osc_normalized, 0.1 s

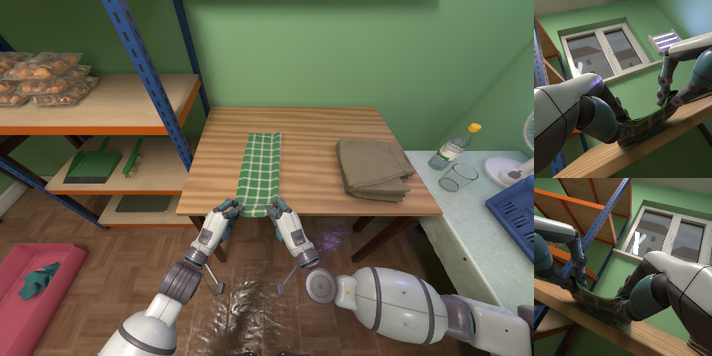R 523 -16 822, 79 39 -47, 46 13 88, 0, tips 22 48 154, 31 65 156, 5 63 154. L 525 100 819, 78 -40 -48, -45 15 -88, 0, tips 22 -47 154, 31 -63 155, 8 -64 155. Base. Head 0 52. Camera 211 0 1386, 62 0 -78, 0 -100 0

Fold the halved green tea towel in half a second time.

[0.022, -0.003, 0.052, 0.007, 0.063, 0.000, 1.00, 0.000, 0.000, 0.000, 0.000, 0.000, 0.000, 0.000, 0.000, 0.000, 0.024, 0.000, 0.049, -0.001, 0.061, -0.007, 1.00, 0.000, 0.000, 0.000, 0.000, 0.000, 0.000, 0.000, 0.000, 0.000, 0.000, 0.000, 0.000, 0.000, 0.000]
